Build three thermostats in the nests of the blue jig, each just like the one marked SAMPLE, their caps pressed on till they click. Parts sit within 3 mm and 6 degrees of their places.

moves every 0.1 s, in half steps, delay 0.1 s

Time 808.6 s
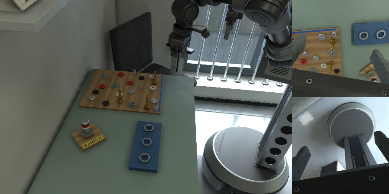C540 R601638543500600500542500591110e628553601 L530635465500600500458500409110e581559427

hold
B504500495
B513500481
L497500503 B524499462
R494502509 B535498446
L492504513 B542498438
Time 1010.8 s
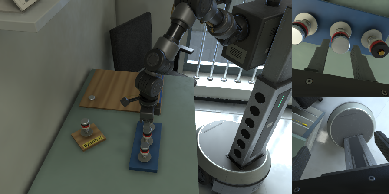C540 R601638598500600500585500552110e655552631 L500682423500600500513500599023e536570462

hold
hold
hold
L500500500
L500504500
L500510500
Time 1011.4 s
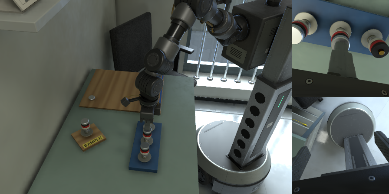C540 R601638598500600500585500552110e655552631 L501682423500600500513500599000e536570462

L500516500
L500520500
L500524500
L500530500
L500532500
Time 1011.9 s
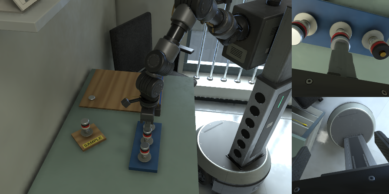C540 R602638599500600500585501552110e655552631 L501684423499600499513501599000e536572461

hold
hold
L498518501
L499502503501500497540
L495468504501498497540
L490434512500494500540
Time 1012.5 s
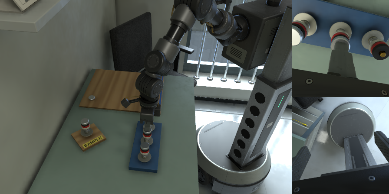C540 R601638597500600500585500552110e655553631 L500681423500600500512500599000e536570462

L475410531500488500540
L459414551500486500540
L442438567500484500540
L428464576500482500535
L424484582502482499500
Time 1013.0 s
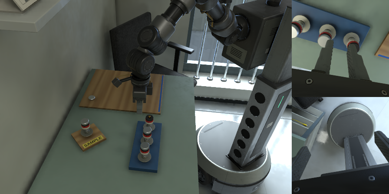C540 R601638598500600500585500552110e655552631 L489665436500600500500500600039e536561473

L423494584500480500500
L423502586500478500500
L423510586500478500500
L423518584501478502500
L424526582501478502500
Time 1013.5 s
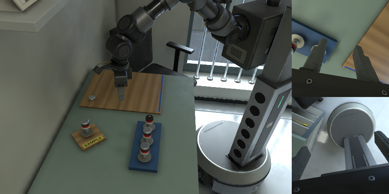C540 R601638598500600500585500552110e655552631 L468667459500600500480500598045e527564481

L426530581501478502500
L426532581500478500500
L428538580500478500500
L429542580500478500500
L431550577501480502500
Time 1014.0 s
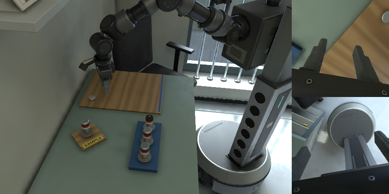C540 R601638598500600500585500552110e655552631 L451675476501600499463501593045e513576489

L432554575501480502500
L435560571501482502500
L438564568501484502500
L449570558501486502500
L461572544500488500500
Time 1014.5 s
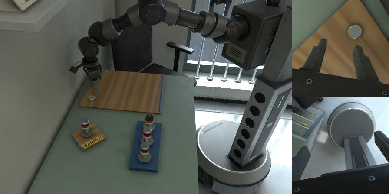C540 R601638598500600500585500552110e655552631 L436690493500600500450500586045e501595501

L476560526500492500500
L488540513501496502500
L497520503
hold
L500498500
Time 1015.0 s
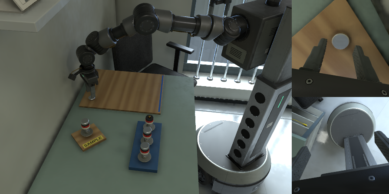C540 R601638598500600500585500552110e655552631 L432699497500600500446500584045e498604504

L499498503500500500500
hold
hold
hold
L502512499
L500524500
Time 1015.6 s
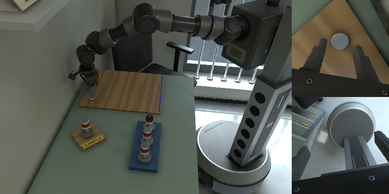C540 R601638598500600500585500552110e655552631 L432699497500600500446500584045e498605504

L499534498
L498532501
L502524499
L500510500
hold
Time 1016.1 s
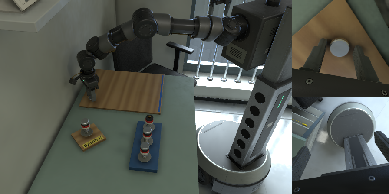C540 R601638598500600500585500552110e655552631 L432706497500600500446500584045e497610504

hold
hold
L503500501500500500481
hold
hold
L500498500
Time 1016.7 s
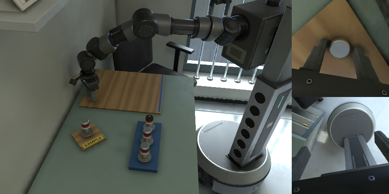C540 R601638598500600500585500552110e655552631 L432706497500600500446500584033e497610504

hold
hold
L500500500500500500493
L500500500500500500504
hold
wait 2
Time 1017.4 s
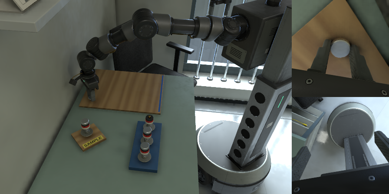C540 R601638598500600500585500552110e655552631 L432706497500600500446500584032e497610504

hold
L507488495500502500500
L515476488500504500500
L535462474500508500500
L557456457500514500500
L575452444500520500500e539408445
L586452434500522500500e546406446
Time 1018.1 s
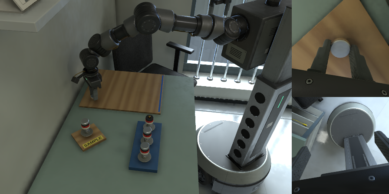C540 R601638598500600500585500552110e655552631 L440699491500600500452500588032e502595495

L590456432499524498500
L590458432499526498500
L588460433499528498500
L589460430500528500500
L589462430500528500500
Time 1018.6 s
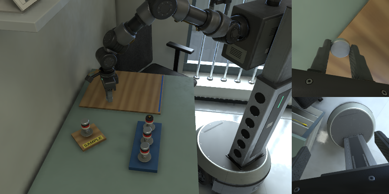C540 R601638598500600500585500552110e655552631 L462689475500600500473500596032e515576485

L589462430499530498500
L588464433499530498500
L590464432499528498500
L590466432500526500500
L589466430500524500500
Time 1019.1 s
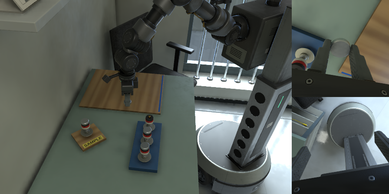C540 R601638598500600500585500552110e655552631 L486679456499600500499500600032e528563480

L584468434500520500500e541468489
L576472442499518498500
L557480458499512498500
L536486472499508498500
L519494487
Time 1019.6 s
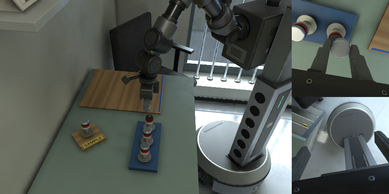C540 R601638598500600500585500552110e655552631 L502673444500600500512500599032e536557478

hold
hold
hold
L500510500
L500522500
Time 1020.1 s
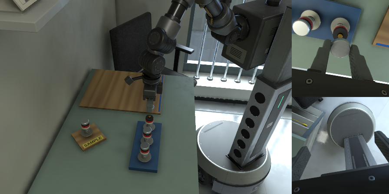C540 R601638598500600500585500552110e655552631 L503674443500600500513500599032e536557477

L500542500
L500552500
L500544500
L502530499
L502518499
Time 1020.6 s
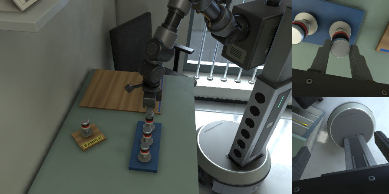C540 R601638598500600500585500552110e655552631 L503684443500600500513500599032e532563474

L503512501
L501506502
hold
hold
hold
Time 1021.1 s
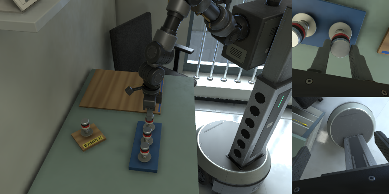C540 R601638598500600500585500552110e655552631 L503685443500600500513500599032e532564473

L500498500500500500510
hold
L500500500
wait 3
L500494500
L500486500
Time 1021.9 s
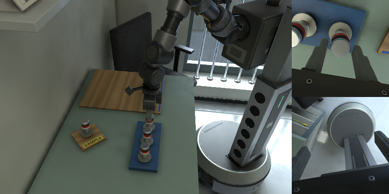C540 R601638598500600500585500552110e655552631 L503685443500600500513500599042e532564473

L500482500
L500484500
L500490500
hold
hold
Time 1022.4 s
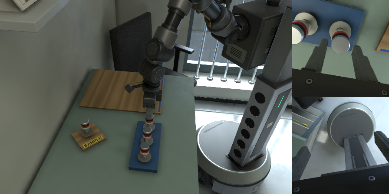C540 R601638598500600500585500552110e655552631 L503682443500600500513500599042e533562474

L500500500500500500460
L503500501500500500460
L503500501500500500460
L502498499500500500468
L500498500
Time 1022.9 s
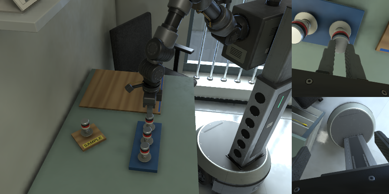C540 R601638598500600500585500552110e655552631 L503682443500600500513500599003e533562474

hold
L500502500
L500506500
L500510500
L500514500
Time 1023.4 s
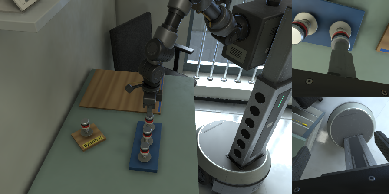C540 R601638598500600500585500552110e655552631 L503683443500600500513500599000e532563474

L500518500
L500524500
L500530500
L500532500
hold
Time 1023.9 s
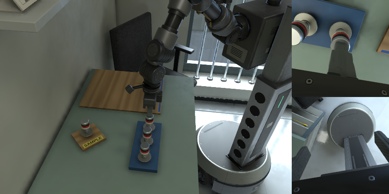C540 R602639598500600500585501552110e655552631 L503684443499600499513501599000e532564473

hold
L501518502
L500502500502500499540
L495470498502500499540
L491436493502500499540
L484400487500500500540
L481390484500500500540
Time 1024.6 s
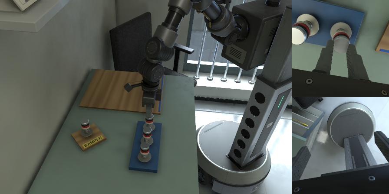C540 R601638598500600500585500552110e655552631 L502676442500600500513500599038e536558476

L475394479500500500540
L473410480500500500540
L479436484500500500536
L486458490
L494480496
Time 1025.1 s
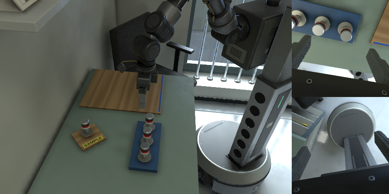C540 R601638598500600500585500552110e655552631 L496654438500600500513500599109e542552480

L499492498
hold
hold
hold
hold
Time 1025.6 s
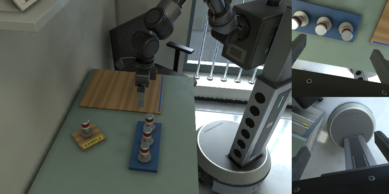C540 R601638598500600500585500552110e655552631 L496653437500600500513500599110e542551480

hold
hold
hold
hold
hold
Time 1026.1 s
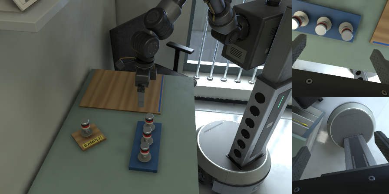C540 R601638598500600500585500552110e655552631 L496653437500600500513500599110e542551480

hold
hold
hold
hold
hold
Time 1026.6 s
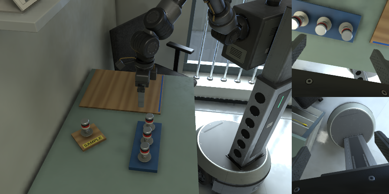C540 R601638598500600500585500552110e655552631 L496653437500600500513500599110e542551480

done
